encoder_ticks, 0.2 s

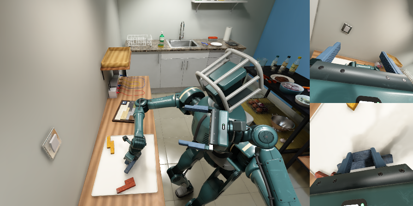R joints 77 30 -87 99 -121 100 120, 495 -156 44, 23 -29 -93, -80 -60 -1, 51. L joints 96 58 -29 132 -96 68 67, 353 131 536, 75 -66 -7, -59 -71 39, 110. Torso joints 376. Base. Camera 589 404 880, -34 -72 -60, -91 42 1
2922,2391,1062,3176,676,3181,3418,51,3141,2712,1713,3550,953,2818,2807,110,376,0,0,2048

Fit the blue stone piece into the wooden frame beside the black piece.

2943,2443,1080,3218,700,3197,3390,43,3142,2711,1713,3550,953,2819,2807,110,376,0,0,2048
